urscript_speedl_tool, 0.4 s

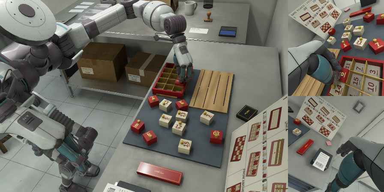R -259 481 345, -1 100 0, 93 1 -36, 119, tips 21 -14 152, 30 130 154, 6 130 155. L 121 687 922, -2 100 0, -39 -1 92, 0, tips 22 -48 153, 34 -67 154, 9 -69 154. Base. Camera 765, -6 65 76, 100 9 0

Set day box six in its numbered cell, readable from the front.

speedl(in_tool([0.000, 0.000, 0.000, 0.00, 0.00, 0.00]), a=5) # right
rq_move(0) # right
set_thumb([0.000, 0.000, 0.000]) # right
set_index([0.000, 0.000, 0.000]) # right
set_middle([0.000, 0.000, 0.000]) # right
speedl(in_tool([0.000, -0.001, 0.024, 0.00, 0.00, 0.00]), a=5) # left
rq_move(255) # left
set_thumb([-0.003, -0.001, 0.001]) # left
set_index([0.000, 0.000, 0.000]) # left
set_middle([0.000, 0.000, 0.000]) # left
set_base([0.000, 0.000, 0.000])
